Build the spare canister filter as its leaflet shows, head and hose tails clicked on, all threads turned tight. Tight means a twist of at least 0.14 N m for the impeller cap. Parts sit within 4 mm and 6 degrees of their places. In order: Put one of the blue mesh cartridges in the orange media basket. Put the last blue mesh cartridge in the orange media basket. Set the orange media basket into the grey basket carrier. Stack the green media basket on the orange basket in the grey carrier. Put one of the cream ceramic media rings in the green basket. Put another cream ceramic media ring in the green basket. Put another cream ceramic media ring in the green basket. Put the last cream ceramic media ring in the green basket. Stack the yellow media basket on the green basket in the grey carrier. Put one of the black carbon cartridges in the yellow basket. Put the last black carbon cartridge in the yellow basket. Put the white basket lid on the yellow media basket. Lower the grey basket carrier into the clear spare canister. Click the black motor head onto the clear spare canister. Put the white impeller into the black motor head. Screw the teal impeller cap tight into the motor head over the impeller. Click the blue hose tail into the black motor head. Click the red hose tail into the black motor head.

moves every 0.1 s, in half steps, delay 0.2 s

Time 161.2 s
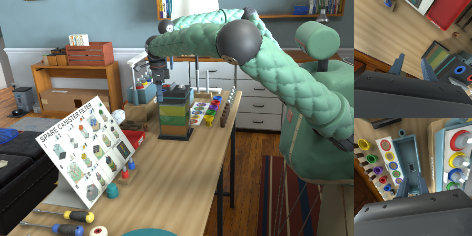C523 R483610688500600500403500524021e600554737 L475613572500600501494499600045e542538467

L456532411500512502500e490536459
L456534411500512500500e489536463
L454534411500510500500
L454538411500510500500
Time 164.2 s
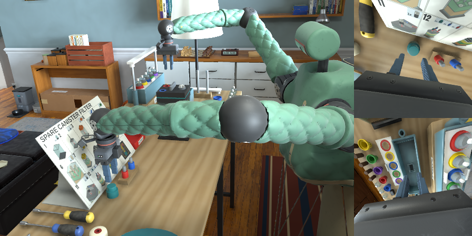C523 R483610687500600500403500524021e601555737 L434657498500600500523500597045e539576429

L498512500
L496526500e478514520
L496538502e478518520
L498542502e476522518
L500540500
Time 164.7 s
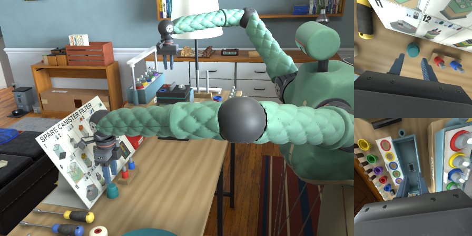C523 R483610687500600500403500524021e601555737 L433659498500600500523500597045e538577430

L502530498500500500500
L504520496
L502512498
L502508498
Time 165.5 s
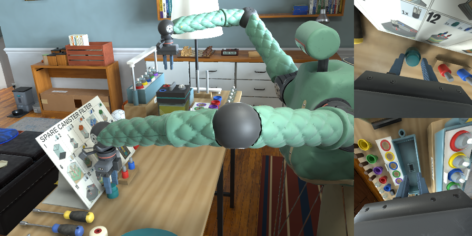C523 R483610687500600500403500524021e601554737 L433669499500600500523500597045e535581430

L502500498500500500481
hold
hold
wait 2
L502500498500500500493
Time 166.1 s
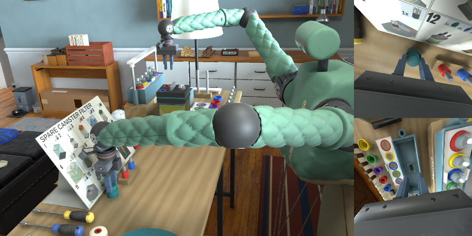C523 R483610687500600500403500524021e601554737 L433669499500600500523500597032e535581431

L502492498500500500504
L502474498
L502452498
L504434498
L509424507e502472516
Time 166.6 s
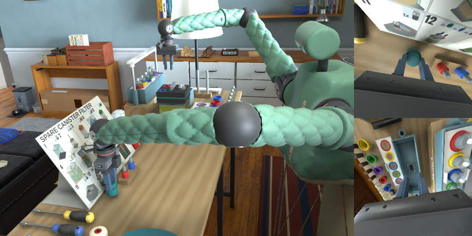C523 R482610687500600500403500524021e601554737 L432665499500600500523500597032e536580431

L518420524e502464522
L526426543e500466526
L535428558e497464532
L542434566
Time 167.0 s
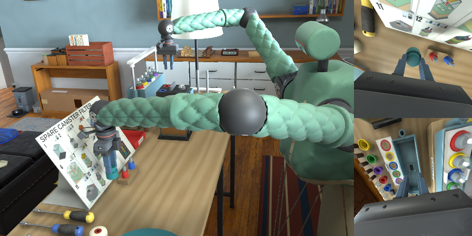C523 R483610687500600500403500524021e601554737 L435649503500600500523500597032e539573431

L546442571
L547444575
L547446577
L547450577e492468545
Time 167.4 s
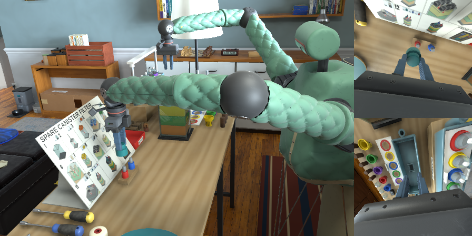C523 R483610687500600500403500524021e600554737 L443635518500600500523500597032e540564436

L549454581e491466549
L549454581e491468549
L551458579e491472549
L551458579
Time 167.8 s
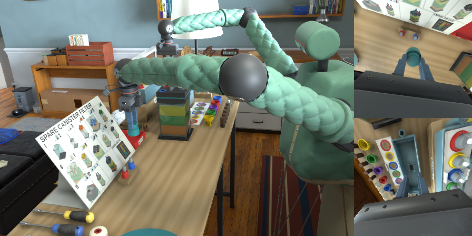C523 R483610687500600500403500524021e600554737 L453624536500600500523500597032e541555443

L551460581
L549460581
L549462581
L550464583e494472564
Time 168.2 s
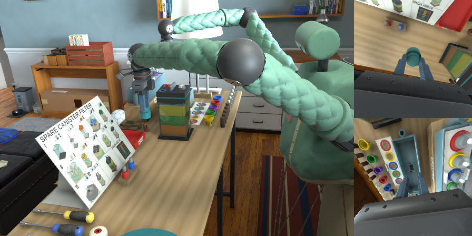C523 R483610687500600500403500524021e600554737 L464614554500600500523500597032e541548452

L550464583
L552466583
L552468583
L550468583
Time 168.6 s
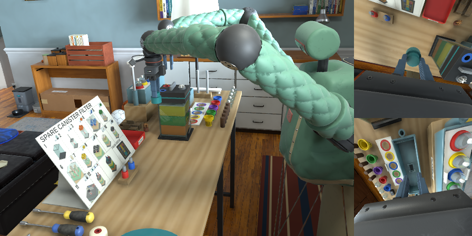C523 R483610688500600500403500524021e600554737 L474606573500600500523500597032e542541464

L552470585e497478576
L552474583e499480576
L554476585e497484576
L552480583e497488578
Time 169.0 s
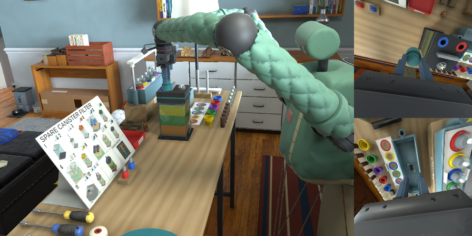C523 R483610687500600500403500524021e600554737 L485599592500600500523500597032e542535477

L547484577
L542492566
L535502552
L525510536
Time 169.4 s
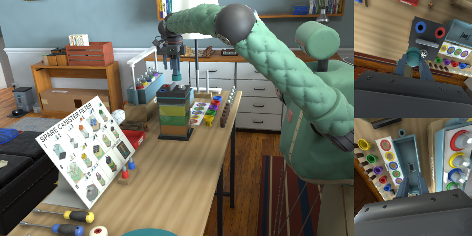C523 R483610688500600500403500524021e600554737 L496595610500600500523500597032e544530491

L514512517
L508512505
L504506498
hold
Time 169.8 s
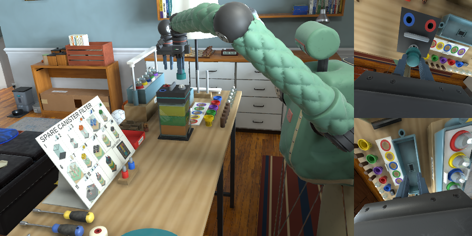C523 R483610687500600500403500524021e600554736 L500597618500600500523500597032e544530498

hold
hold
hold
hold
hold
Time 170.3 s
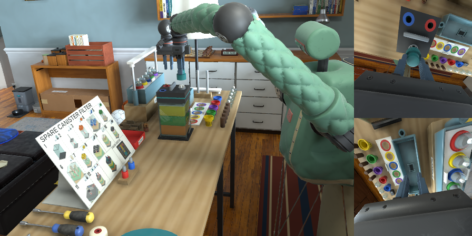C523 R483610687500600500403500524021e600554737 L500597618501600500523500597032e543530498

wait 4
L504514496
L504528496
L502532496
L500530498
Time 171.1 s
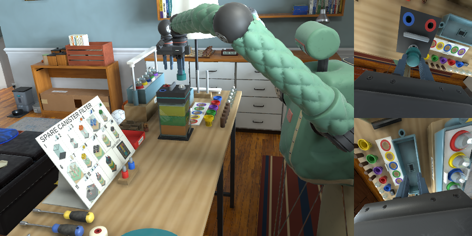C523 R483610687500600500403500524021e600554737 L500599618500600500523500597032e543530498

L502530498
L504526498
L504518498
L504512498
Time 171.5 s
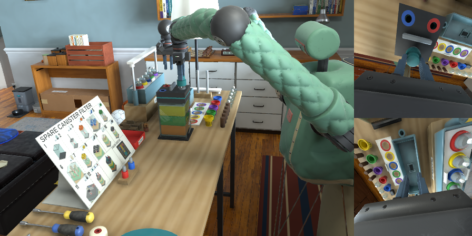C523 R483610687500600500403500524021e600554737 L500605618501600500523500597032e541532498

L502508496
L502508496
hold
hold
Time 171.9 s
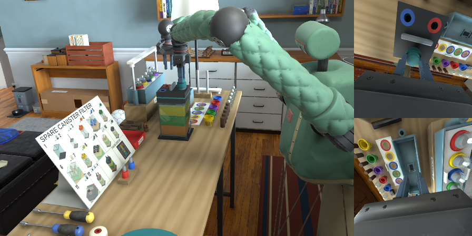C523 R483610688500600500403500524021e600554737 L500607618500600500523500597032e541533499

hold
L502506496502504500500
L502506496502524500500e483518506
L502506496500550500500
L503506494500574500500
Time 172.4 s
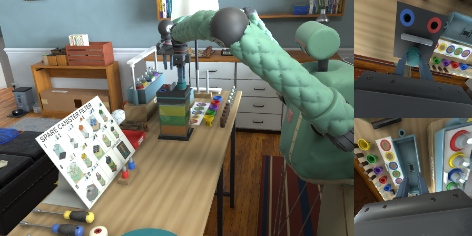C523 R483610687500600500403500524021e600554737 L500607618500600500527500596032e540533498

L503506494502592498500
L503506494500600498500e454558496
L502506496500600500500
L502504496500600500500
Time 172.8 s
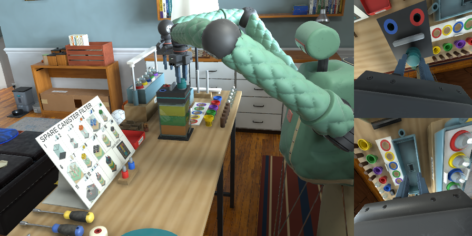C523 R482610687500600500403500524021e600554737 L500607618500600500575500566032e534541495

L500504496500600498500
L500504496500600498500e465558505
L500504496500600500500
L500504496500598500500
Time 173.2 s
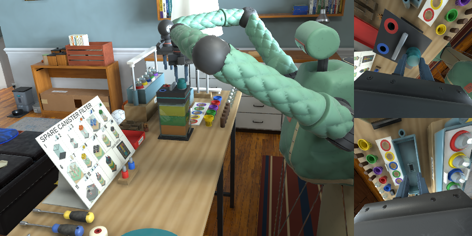C523 R483610687500600500403500524021e600554737 L500608618500600500600500496032e527551493

L500504496500600498500e469554511
L500504498500602498500
L502504498500600500500
L502504498500600500500e476548516
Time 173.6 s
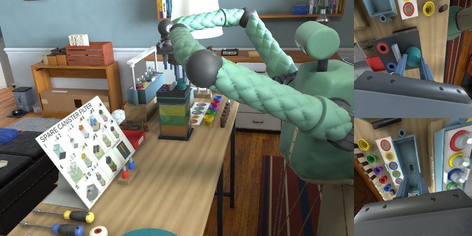C523 R483610687500600500403500524021e600554737 L499608618500600500572500430032e521561492

L502504498500600500500
L502504498500600500500
L502502498500600500500
L502502498500602500500e482542516
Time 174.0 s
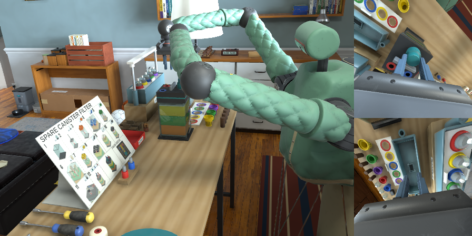C523 R483610687500600500403500524021e600554737 L499608618500600500505500400032e517571493

L502502498500596500500
L502502496500578500500
L502502496500558500500
L502502496500530500500
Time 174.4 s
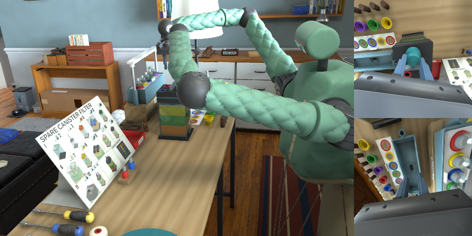C523 R483610687500600500403500524021e600554737 L499608618500600500437500422032e513579495

L502502496500510500500
hold
hold
L502502496500500500514
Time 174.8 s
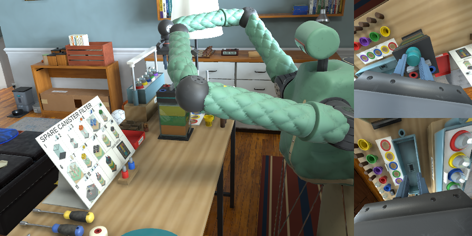C523 R483610687500600500403500524021e600554737 L499608618500600500423500436032e512582495

hold
hold
hold
hold
L504498498
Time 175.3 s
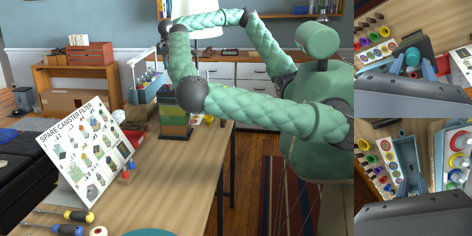C523 R482610687500600500403500524021e600554737 L499608618500600500423500436046e512582495

L504498498500486500500e511468507
L502498498500462500500e522440502
L502496496500436500500
L502498496500412500500e514464505
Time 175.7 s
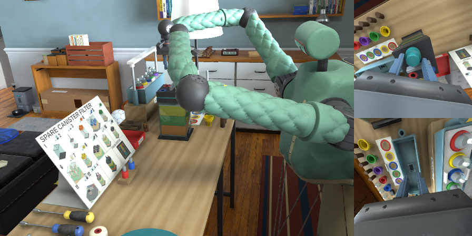C523 R482610687500600500403500524021e600554737 L499608618500600500426500433046e513579495

L500502496500400500500
L500502496500398500500e518462506
L502500496500396500500
L502498496500396500500
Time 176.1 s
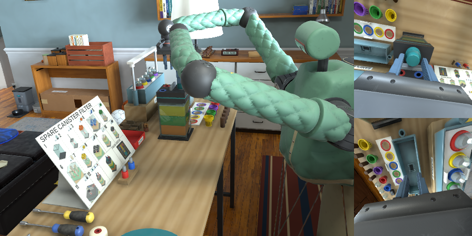C523 R483610687500600500403500524021e600554737 L499608618500600500477500403046e517569493

L504500496500400500500e519462510
L504500496500402500500
L504500496500404502500e511478511
L502500496500400502500
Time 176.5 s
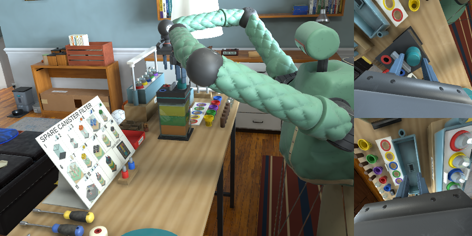C523 R483610687500600500403500524021e600554737 L499608618501600500552499415046e523559493

L502500496500398500500
L504500498500396500500
L506500499500396500500e528454521
L506500499500396500500
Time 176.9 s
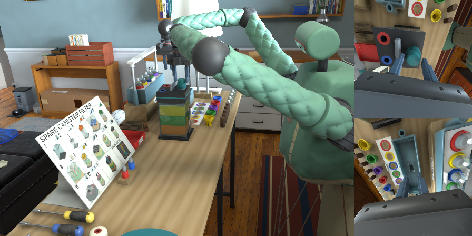C523 R482610687500600500403500524021e600554737 L499608617501600500596499472046e527551493

L504500496500400502500
L502500496500398502500e536454527
L504500498500398500500
L504500500500400500500e537456538
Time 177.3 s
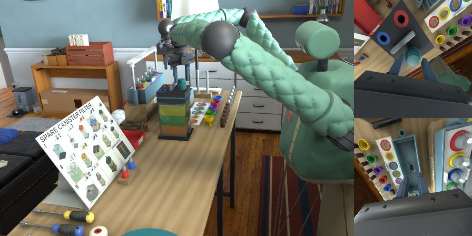C523 R483610687500600500403500524021e600554737 L500608617500600500588500548046e534540495

L504500500500396500500
L504500498500396500500
L502502498500398500500e546458547
L502500500500396500500
